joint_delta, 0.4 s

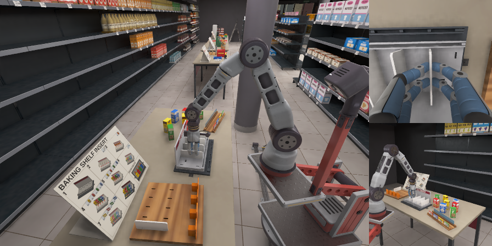R joints 22 22 123 3 36 -94, 711 -157 73, 0 3 -100, 35 94 3, 0, tips 19 -6 146, 18 8 146, -18 7 146, -18 -7 146. Torso joints 368. Base. Camera 880 684 747, -13 -86 -49, -99 16 -4

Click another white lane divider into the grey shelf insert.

R500493498499509501501t500498499i500501500m500501500r500499500 B500500500
